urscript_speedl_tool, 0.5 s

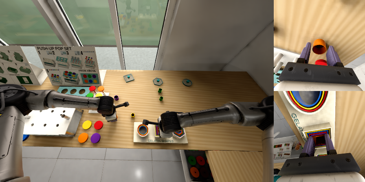R 142 569 97, 0 100 0, 1 0 100, 32. L -152 590 185, 0 100 0, 24 0 -97, 48. Base. Camera 627, 0 84 54, 100 0 0

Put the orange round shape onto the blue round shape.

speedl(in_tool([0.000, 0.000, 0.000, 0.00, 0.00, 0.00]), a=5) # right
rq_move(159) # right
speedl(in_tool([0.000, 0.001, 0.000, 0.00, 0.00, 0.00]), a=5) # left
rq_move(141) # left
set_base([0.000, 0.000, 0.000])
